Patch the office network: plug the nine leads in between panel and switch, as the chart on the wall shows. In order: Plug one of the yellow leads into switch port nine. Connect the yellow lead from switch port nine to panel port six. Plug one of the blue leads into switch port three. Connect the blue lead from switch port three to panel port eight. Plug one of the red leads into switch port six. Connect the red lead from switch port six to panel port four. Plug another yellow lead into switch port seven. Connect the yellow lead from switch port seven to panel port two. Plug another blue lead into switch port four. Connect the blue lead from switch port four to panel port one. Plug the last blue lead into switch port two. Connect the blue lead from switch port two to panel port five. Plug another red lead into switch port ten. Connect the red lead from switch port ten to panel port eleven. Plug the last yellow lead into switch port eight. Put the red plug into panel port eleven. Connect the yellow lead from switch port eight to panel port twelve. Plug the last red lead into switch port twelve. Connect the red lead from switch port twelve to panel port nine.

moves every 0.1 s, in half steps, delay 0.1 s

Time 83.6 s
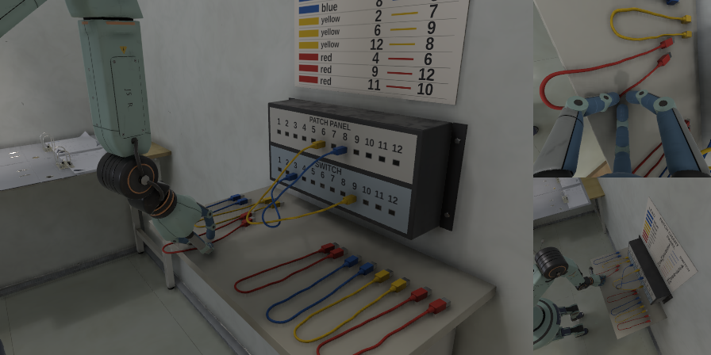C520 R465600430537579549593470480012t500487644i513508646m489507646e439464392

Rt500505499i490494495m509494495
R500494500
R499476498t500499501i499500500m501500500
R499458498t500494502i506504502m494504502
R507446506502500499500t500492502i509506503m491506503
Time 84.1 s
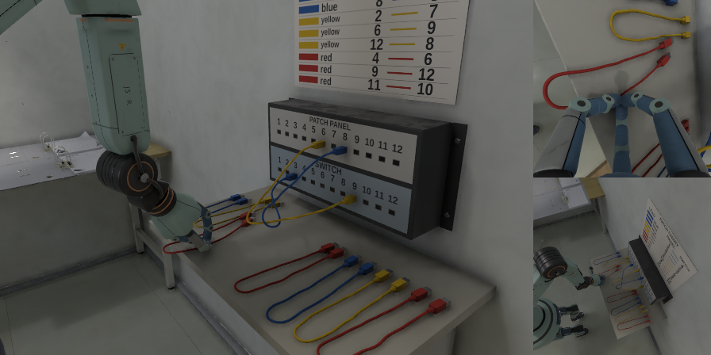C520 R465598430536579549593470480000t500490644i506503643m493503643e438462390

R517446521505500497500t500493502
R537472547508500494500
R551504565511500490500i503502501
R553516568513502491500
R547514558511502490500
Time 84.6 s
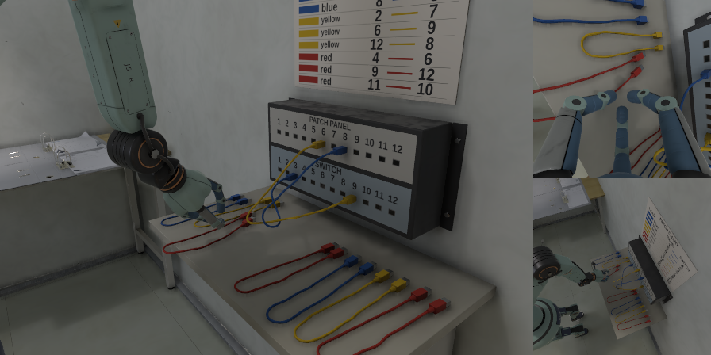C520 R472589440540574554592467478019t500482646i515509646m485509646e436458388

R534510542508500492500
R522506528505500495500
R511504513
hold
R500500500
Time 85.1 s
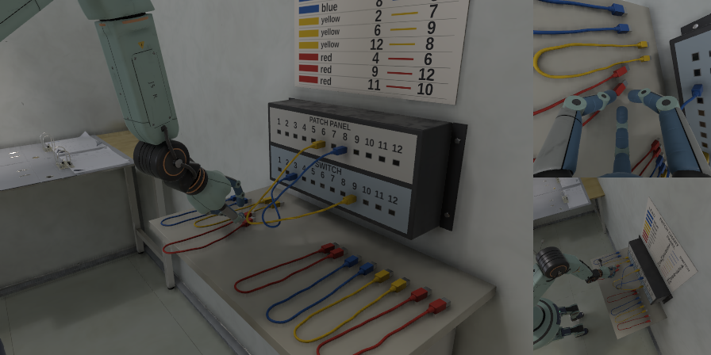C520 R480592450544569558590464475020t500482646i516509646m485509646e440465393

hold
R501502502
R511516513502498501500
R521528524502496501500
R523530525
R518528517501498498500
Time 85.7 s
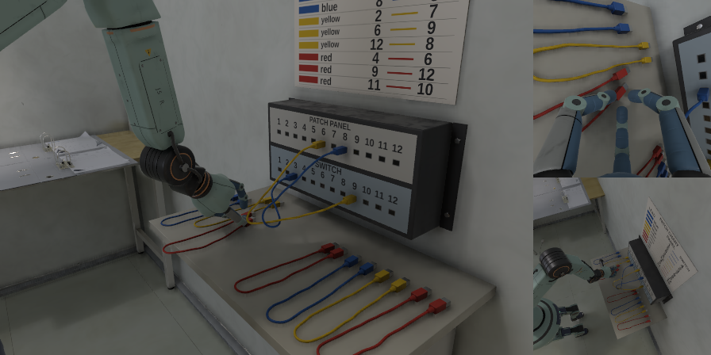C520 R483595453543568559590464476020t500482646i516509646m485509646e442469394

R510524511
R505518505
R501510502
Rt500498501
hold
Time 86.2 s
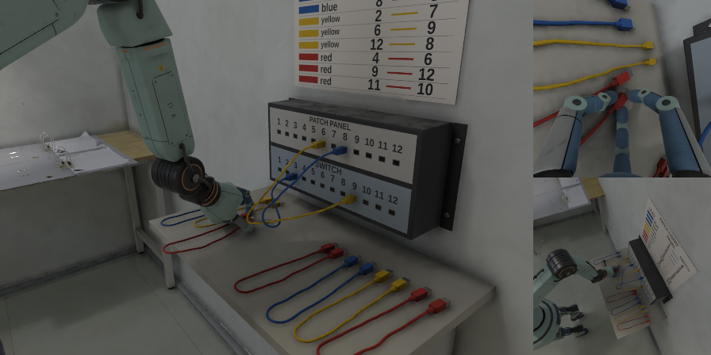C520 R485600456543568560590463476019t500484645i516509646m485509646e444474397

Rt500502501i496498500m503498500
R502506501
Rt500500501
Rt500496501i496498500m498500500
Ri496498500
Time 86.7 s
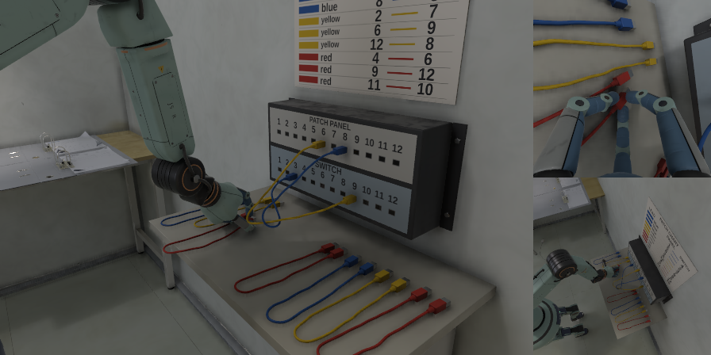C520 R485600456543568560590463476014t500486646i513507646m487510647e444474397

Ri496498500
Ri496497500
Ri496497500
Ri496497500
hold
Rt500501500i495497497m504496498
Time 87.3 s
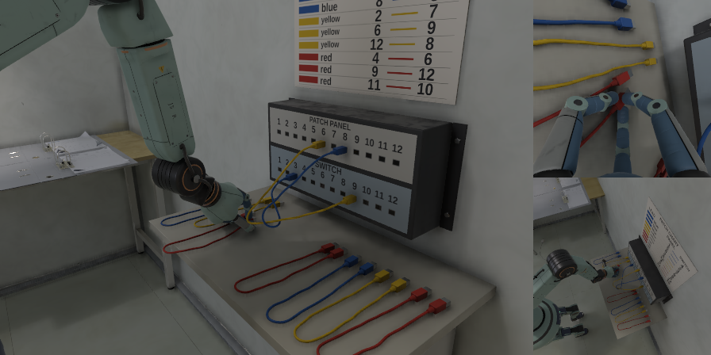C520 R485600456543567560590463476011t500485645i507504647m485510646e444474397

Rt500503499i493496495m506495497
R498504499
R498498499
R500490500t500503499i492496495m506496497
R500476500t500504498m507495496
R500464500t500505498i497498499
R498458499i499499500
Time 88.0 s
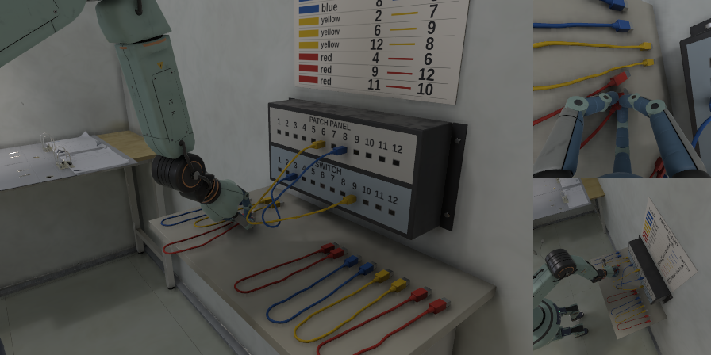C520 R485598456543568560590463476006t500485645i503502644m487508646e443472396

R500456500
R500464500m506495497
R501476498
R500488500
R500496500
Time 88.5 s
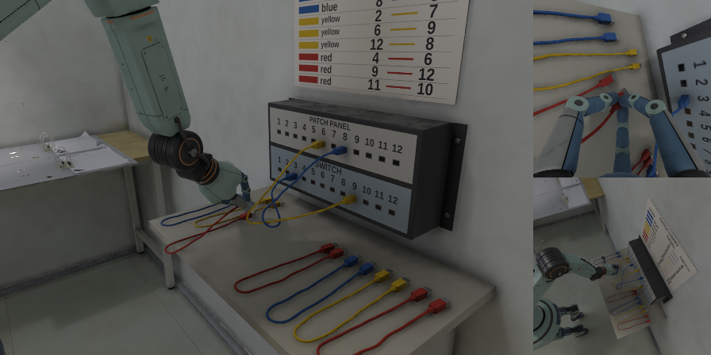C520 R485588456543568560590463477006t500486645i504502645m487508645e440464392

Rt500506497m506494496
hold
R503496497
R510478484504506499500
R525458469509516496500i499499500m505493496
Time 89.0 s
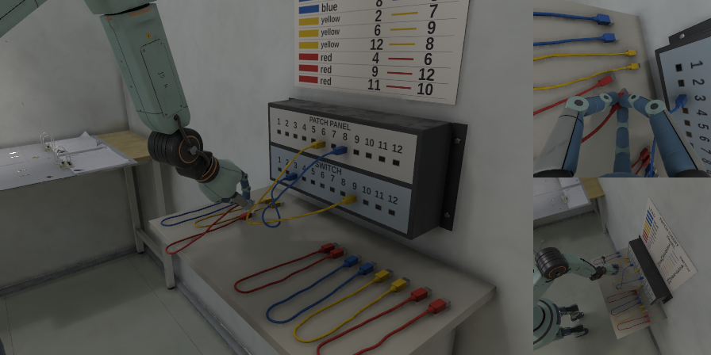C520 R486587456543568559590463476006t500486645i504502645m487508645e440463391

R545444456512526493500
R562442452515530489500
R580462461515530489500t500507497m506492496
R592484472513528489500t500508496i499499499m508492495
R586498479508520492500t500507497i492496494m510494495
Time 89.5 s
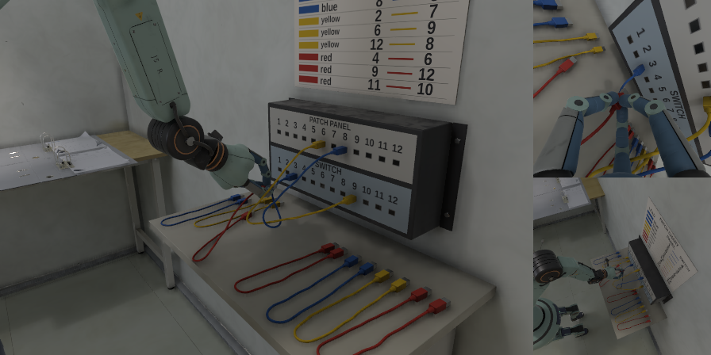C520 R500574445560557555580462453006t500486645i503501645m487508645e440458384

R573502480503510495500t500508497i491495494m511494495
R556502482t500506498i493497496m509495496
R541504484501502498500t500505498i496498498m507495497
R523502492i495498498
Ri495497497
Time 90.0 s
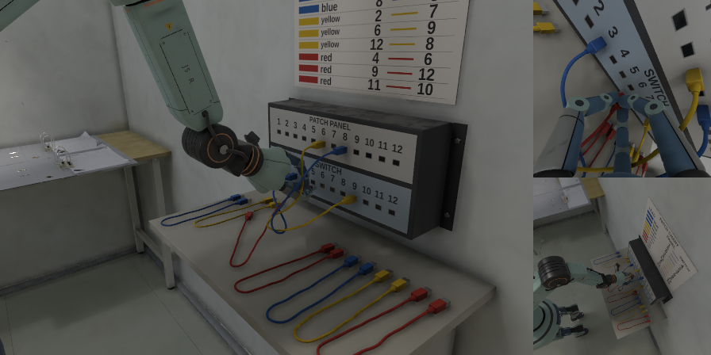C520 R518574440568553551573461444005t500486646i502501644m487508646e447463382

Rm508495496
hold
hold
R507500506501500498500
R512502509499502496500
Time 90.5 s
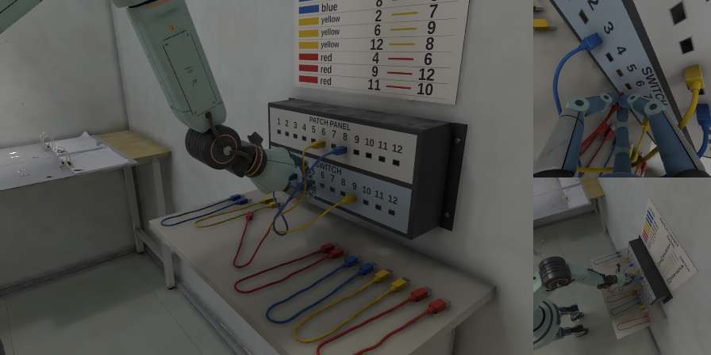C520 R519574440568552551573460444005t500486646i502501644m487508646e448463382

R510502509499502496500
R507498506
R505498503
R507500504
R509500506
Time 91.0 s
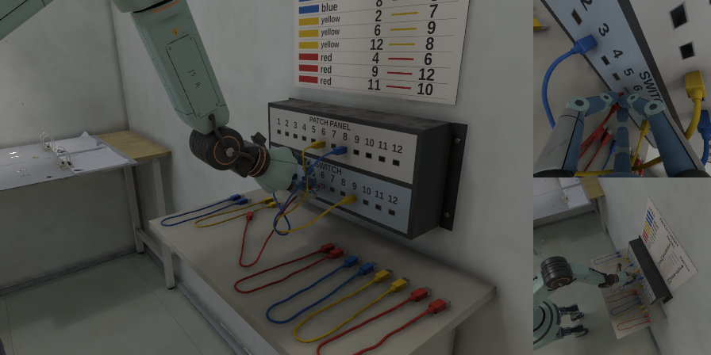C520 R522574442570551551571458443005t500486646i502501644m487508646e448464383

R509500506
R511500507t500507497i494497496m509494495
R512502509t500508496i493496496m510493494
Rt500509496i493496496m511493494
R505502503
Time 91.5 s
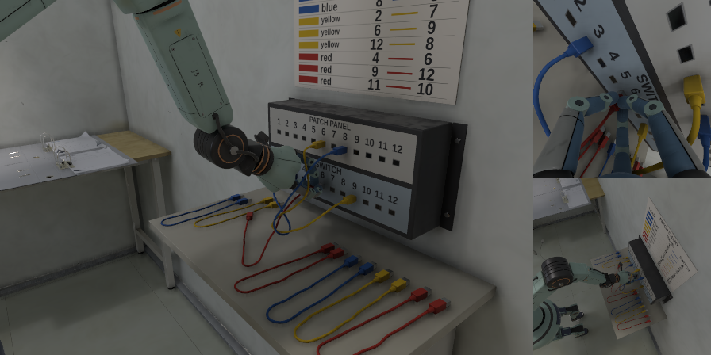C520 R524574443570551551571458443004t500486646i500500643m488508646e449465384

hold
hold
hold
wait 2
R502504501t500507497i496498497m510494495
R497504497t500502498i504503500m504497497
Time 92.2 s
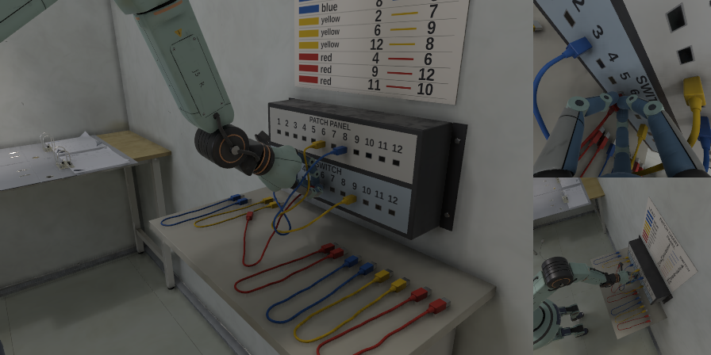C520 R524574443570551551571458443003t500486646i500500643m488508646e449465384

R484508490503500495500t500497500i513508503m498500500
R474508483509500490500t500495501i516509504m495501501
R477504484506500491500t500495501i514508503
Rm495501501
Rt500499500i503502500
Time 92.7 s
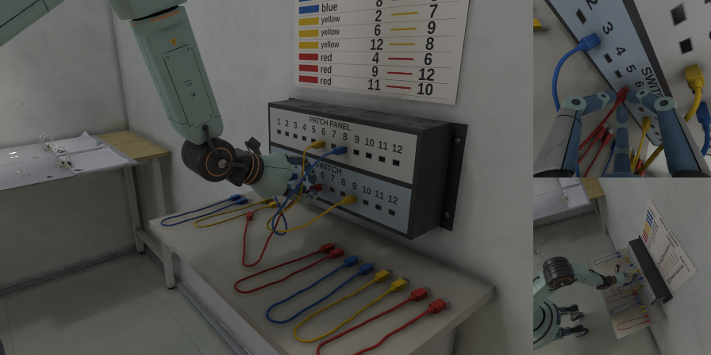C520 R520575440573545552569457442020t500481646i515509646m484509646e449466384

Rt500505500i496498500m503498500
Ri496498500
Rt500505500m505498500
Rt500505500i496498500m505498500
Rt500505500i496498500m505498500
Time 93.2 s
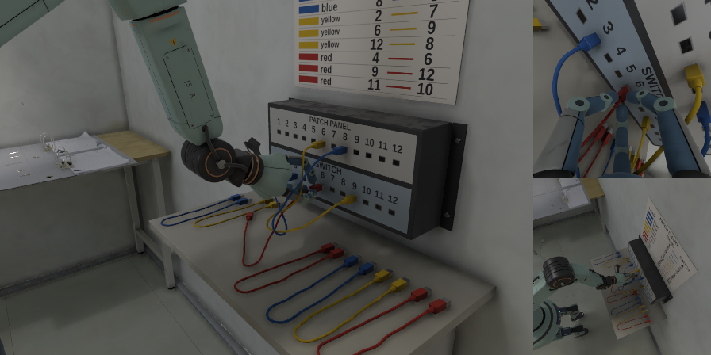C520 R520575440573545552569457442014t500485647i513508646m487507647e449466384

Rt500505500i496498500m505497500
Rt500505500i496497500m505497500
Rt500500499i496497500m501499500
Rt500499499i496497500
Ri496498500
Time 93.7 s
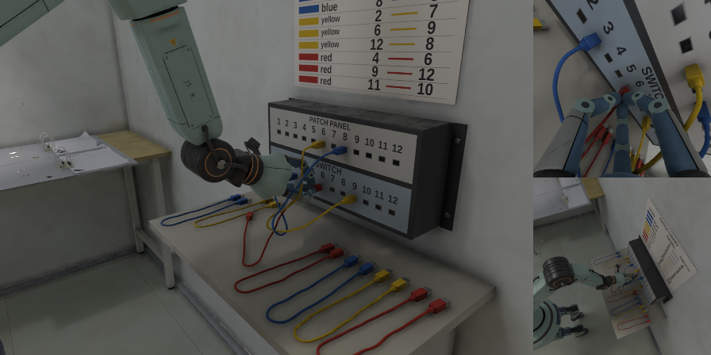C520 R520575440573545552569457442004t500489647i508504647m491506648e449466384

Ri495498500
Ri495498500m500500499
Ri495497499
Rt500505498i493496495m509495496
Ri493496494m510494495
R505500503t500505498i493496495
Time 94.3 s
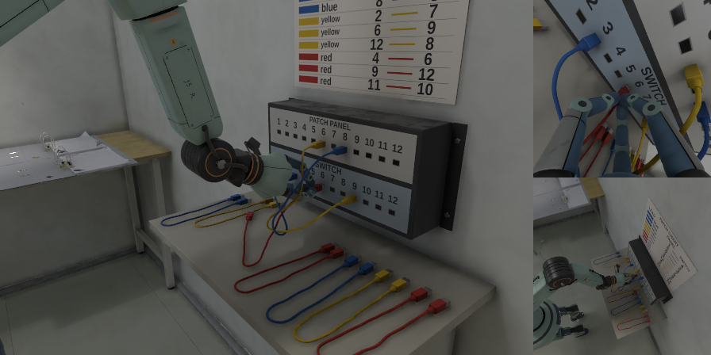C520 R520575440573545552569457442002t500488646i503502647m490506647e449466384

R510500509
R515498512
R519496515
R522496518t500505498
R524498521
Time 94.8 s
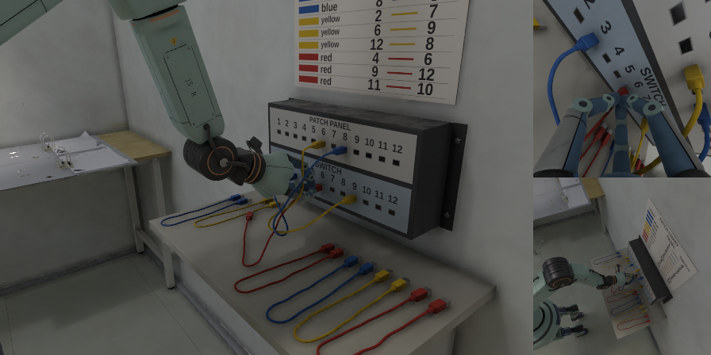C520 R521575440572546552569457442000t500489646i502501646m490504647e449466384

hold
R519500513t500505498m509495496
R507502506t500503499i500499498m506497497
R494504498t500498500i507503500m500500499
R494504498t500495501i512506501m496502500
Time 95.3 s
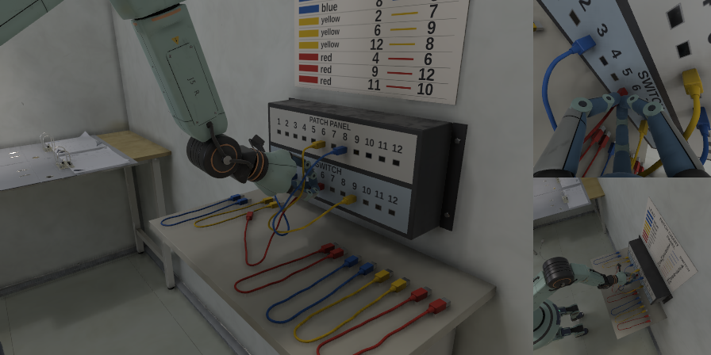C520 R522574441572545552569457442000t500489646i502502646m490506647e449466384

Rt500494501m495502500
R499500498m495502500
Rm496502500
hold
Ri501500500
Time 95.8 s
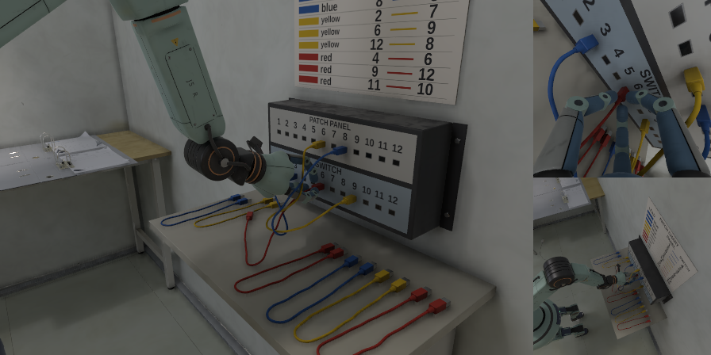C520 R521575441573545552569457442016t500483647i513508646m486508647e449466384

R489494493t500498500i503501500m496502500
R474484481m496502500
R456472472t500498500
R442464468m497501500
R433460470t500489500i509506500m489506499
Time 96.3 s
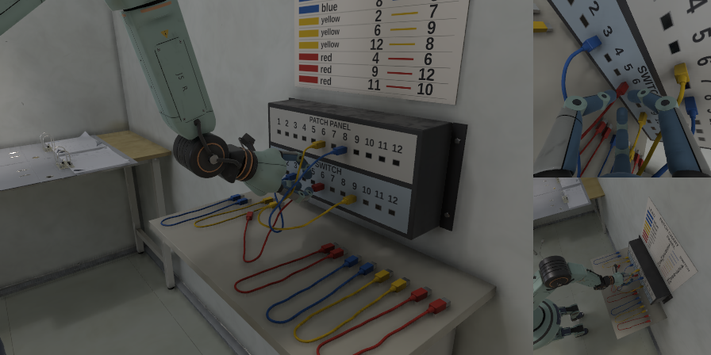C520 R516571437573545552569457442022t500482647i516509647m482510646e446462382

R432460474500502500500m488506499
R433458478i508505500m488506499
R435458481m493504500
R444466485
R457474489m499501501
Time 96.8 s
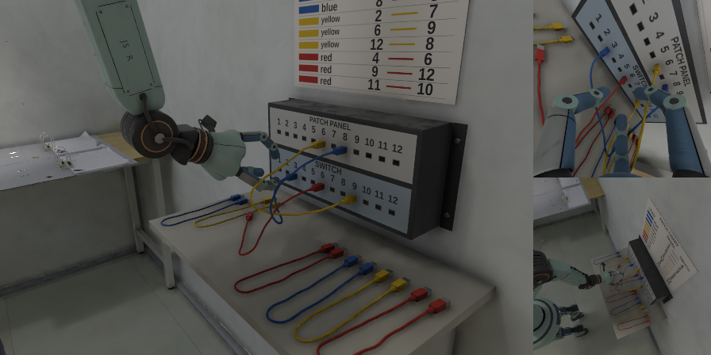C520 R497560430573545552568457441045t500471647i524514647m470517645e434449377

R475484493500498500500m504498501
R490494497m506497501
R498498499
hold
hold
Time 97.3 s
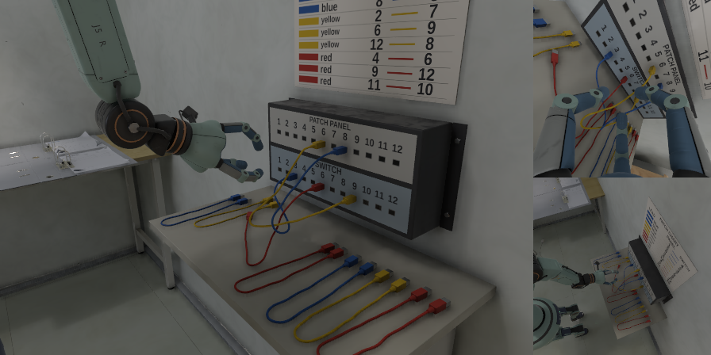C520 R491556429573545552569457442043t500471647i525515647m473515647e429445374

hold
hold
hold
R499516512499490504500t500509500i493496500m508496500
R497532526498480508500t500504498i495497498m505497498
R498548539497470512500t500514494i483490492m518490492
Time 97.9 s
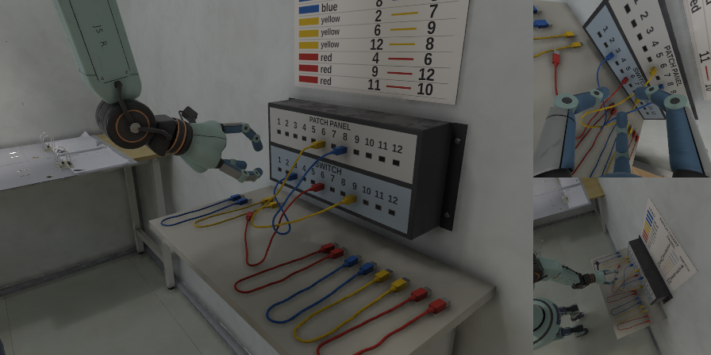C520 R491557430570546554571457444040t500472647i524514647m475514647e430445375

R496560547494460515500t500505500i496497500m504497500
R495566550492456514500t500501502i500500502m501500502
R493568552489454512500t500498503i503502504m497502504
R492568554485452509500t500503499i496498499m505498499
R495568552484452506500t500515493i481489490m519489489
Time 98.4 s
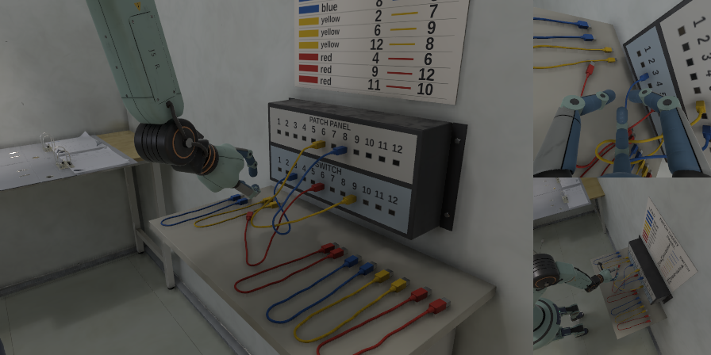C520 R489573443543556571590464475023t500480646i517510646m483510646e442455379

R495562550485454502500t500505498i495497497m506496497
R495558544486456498500t500508496i490494494m510494494
R495544534486466496500t500492504i509506505m490506505
R496528522491478496500t500493504m491506505
R497514512497488497500
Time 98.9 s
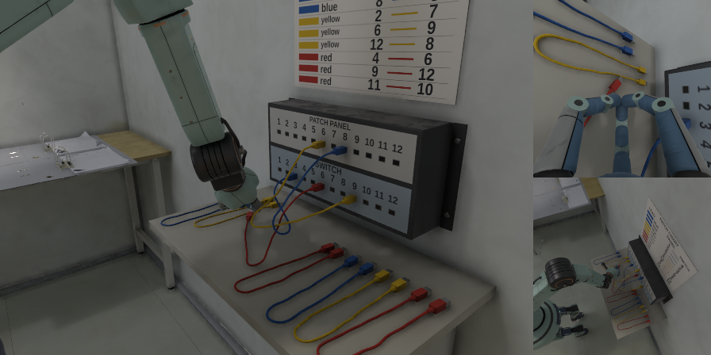C520 R486590455513567573592464517002t500489642i507504642m493503642e451468385

R499504504498496499500
hold
hold
R502516517
R504530532
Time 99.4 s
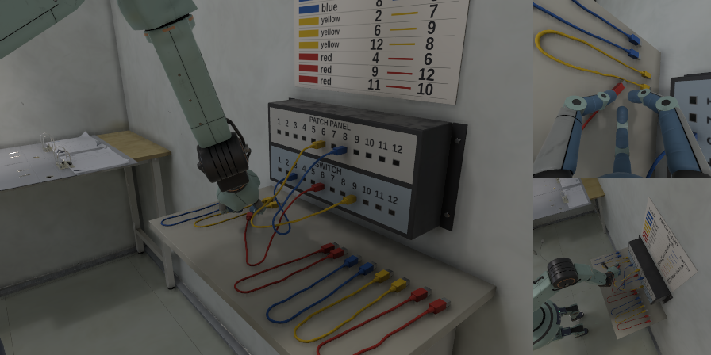C520 R486591457510568572590463522020t500482647i515509646m485509646e451470386

R504534532
R504528526
R502524515
R502520509
R501512502
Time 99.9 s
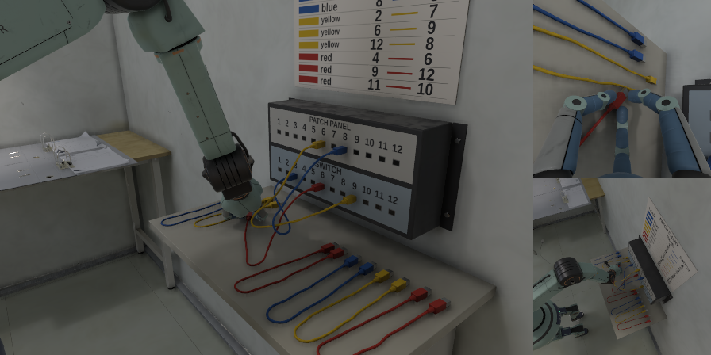C520 R487599464510568572590464522020t500482647i516509646m484509646e453478391

R502508501
Rt500502501i497498500m503497500
hold
Rt500497501i496498500m499499500
Ri496498500
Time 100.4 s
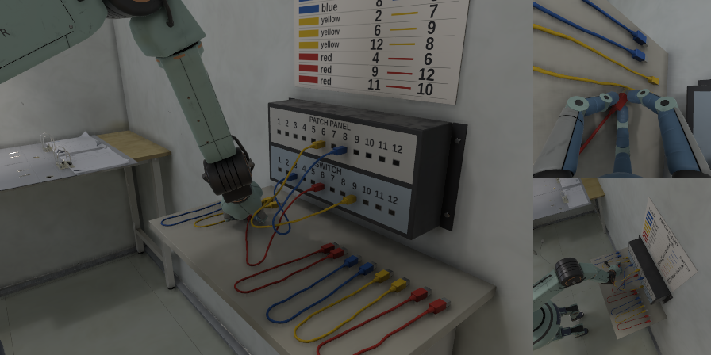C520 R487600464509568573590464522015t500486645i514508646m487510647e453479391

Ri496498500
Ri496498500
Ri496497500
Ri496497500
Ri496497500
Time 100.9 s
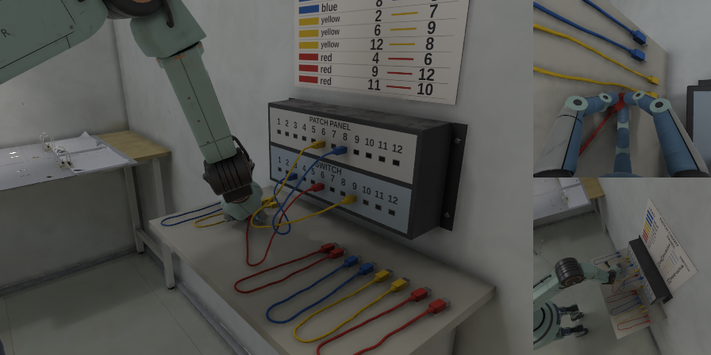C520 R487600464510568573590463522012t500486645i509505647m486510646e453479391

Ri499499499m499499500
Rt500501500i495497496m504496498
Rt500502499i493496495m506495497
R500502500t500503499m506495497
R500496500i493496496
R500484500t500503499i493496496m506496497
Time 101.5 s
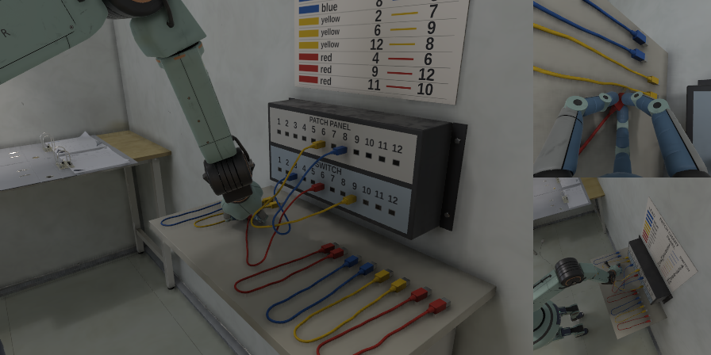C520 R487600464510568573590463522010t500485645i507504646m487509646e453479391

R498470499t500505498m507495496
R498460499i498499499m506496497
R500456500i499499500
R500458500m506495497
R500466500
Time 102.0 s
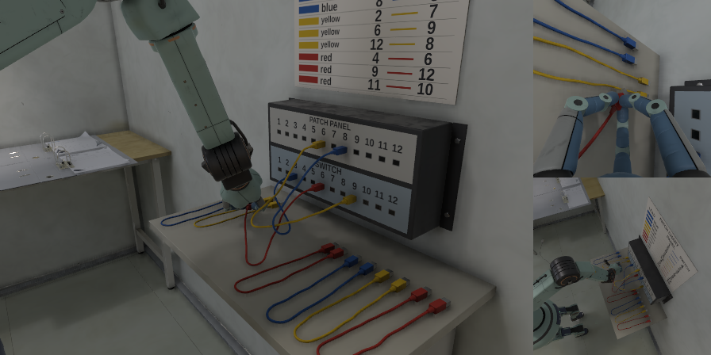C520 R487592464510568572590463522006t500486645i504502644m488508645e451473389

R500480500
hold
hold
R500500500i499499500m505494497
hold
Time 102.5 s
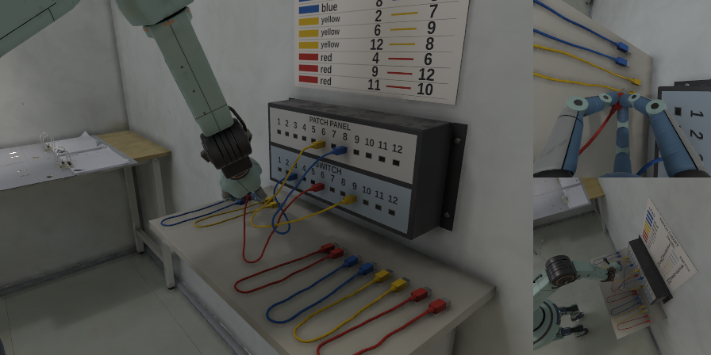C520 R487587464510568572590463522006t500486645i504502645m488508646e449469388

R501496498502504501500
R506484491504512501500m505493496
R510470484506520500500
R514456479509528498500
R517448475509536498500
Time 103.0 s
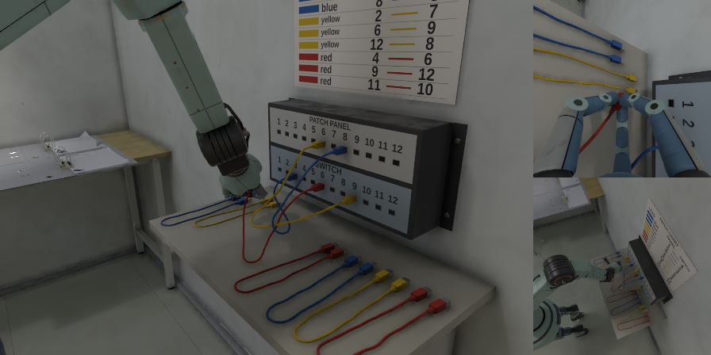C520 R488584463516566573592463514006t500485645i504501645m487508646e448466386

R519444474509538498500
R522442473507538496500t500506497m506493496
R522442471508538494500
R520444472508538494500t500507496
R522442473507538496500t500508496i499498499m508492495
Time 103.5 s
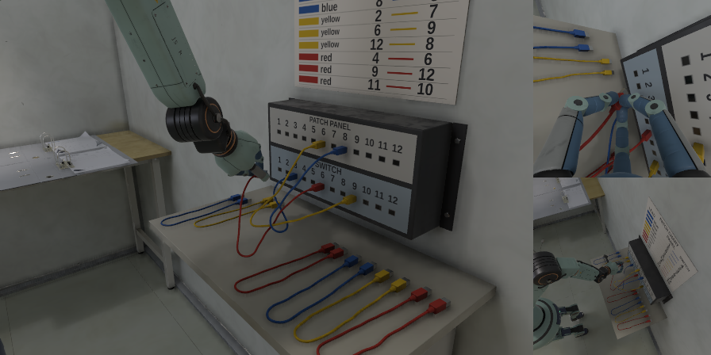C520 R495568455542560568589461479006t500485645i504501645m487507646e439455381

R524442473507538496500t499509496i498498499m509491494
R525444476507538496500
R529448483507536498500
R537464499504528499500t499509495i498498498
R544480514502518501500t499507496i500499499m507492495
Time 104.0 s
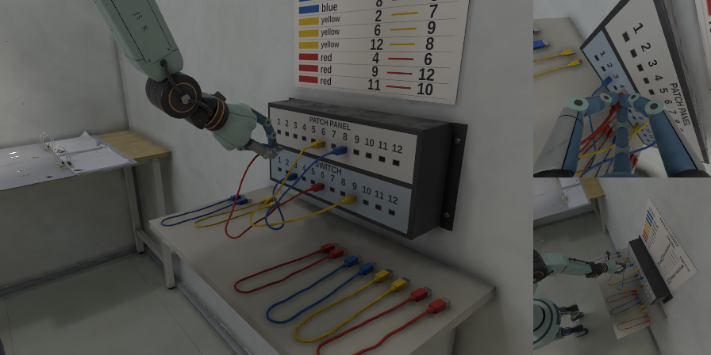C520 R502553448565554553575460448006t500486645i504501645m487507645e431447377

R541494519t500506497m506493496
R531500516i500499500
R516502508
R503500503501500498500
hold
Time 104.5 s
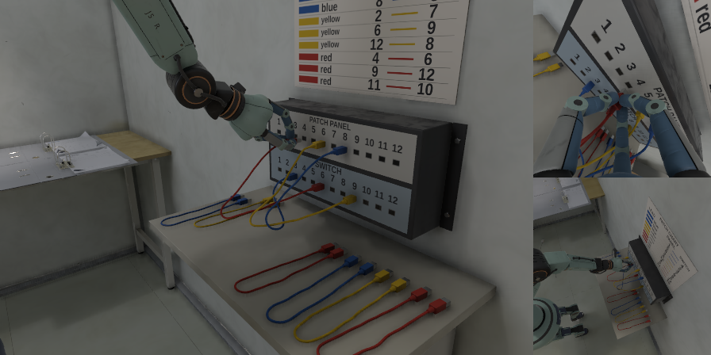C520 R511551452569553548571461442006t500486645i504501645m487508646e433449379

hold
hold
hold
R509500506498498501500
R516498510495494503500
R514500510
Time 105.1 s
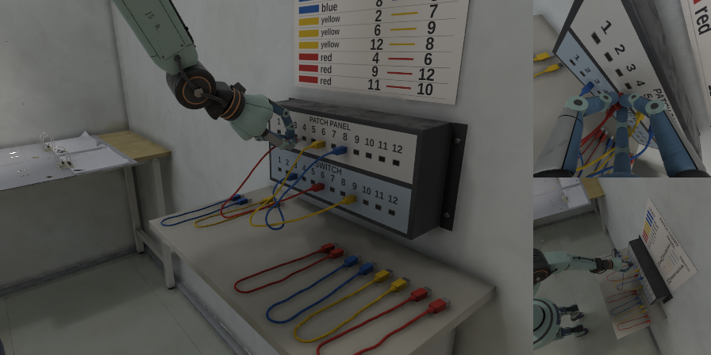C520 R511551453569553549571460442006t500486645i504501645m487508646e433449379

R507500506
R505500503
R505500503
R509500506
R511500507
